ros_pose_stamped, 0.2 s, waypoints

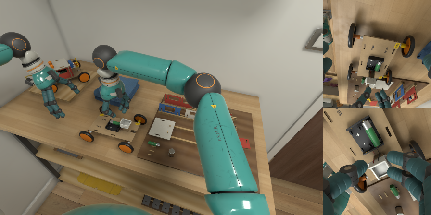R 521 80 133, 1 0 -100, 75 -66 1, 25, tips 0 -21 145, 12 20 146, -12 20 146. L 535 271 164, -3 -34 -94, 100 -8 0, 120, tips 0 69 145, 12 -68 147, -12 -67 147. Base. Camera 63 -92 621, 71 0 -71, 3 -100 3
right_pose: {position: {x: 0.5207, y: 0.0797, z: 0.1328}, orientation: {x: 0.911, y: 0.413, z: 0.002, w: 0.003}}
right_gripper: {position: 0.0245}
right_thumb: {thumb_x: 0.0000, thumb_y: -0.0212, thumb_z: 0.1451}
right_index: {index_x: 0.0115, index_y: 0.0204, index_z: 0.1463}
right_middle: {middle_x: -0.0115, middle_y: 0.0204, middle_z: 0.1464}
left_pose: {position: {x: 0.5352, y: 0.2708, z: 0.1640}, orientation: {x: 0.723, y: 0.668, z: -0.130, w: 0.117}}
left_gripper: {position: 0.1196}
left_thumb: {thumb_x: 0.0000, thumb_y: 0.0690, thumb_z: 0.1452}
left_index: {index_x: 0.0115, index_y: -0.0681, index_z: 0.1468}
left_middle: {middle_x: -0.0115, middle_y: -0.0673, middle_z: 0.1470}
base: {forward: 0.0000, left: 0.0000, turn_left: 0.000}

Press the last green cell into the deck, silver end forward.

right_pose: {position: {x: 0.5146, y: 0.0656, z: 0.1389}, orientation: {x: 0.958, y: 0.286, z: 0.002, w: 0.003}}
right_gripper: {position: 0.0250}
right_thumb: {thumb_x: 0.0000, thumb_y: -0.0215, thumb_z: 0.1451}
right_index: {index_x: 0.0115, index_y: 0.0207, index_z: 0.1463}
right_middle: {middle_x: -0.0115, middle_y: 0.0207, middle_z: 0.1464}
left_pose: {position: {x: 0.5353, y: 0.2710, z: 0.1637}, orientation: {x: 0.723, y: 0.668, z: -0.130, w: 0.117}}
left_gripper: {position: 0.1198}
left_thumb: {thumb_x: 0.0000, thumb_y: 0.0689, thumb_z: 0.1453}
left_index: {index_x: 0.0115, index_y: -0.0684, index_z: 0.1467}
left_middle: {middle_x: -0.0115, middle_y: -0.0676, middle_z: 0.1469}
base: {forward: 0.0000, left: -0.0001, turn_left: 0.000}
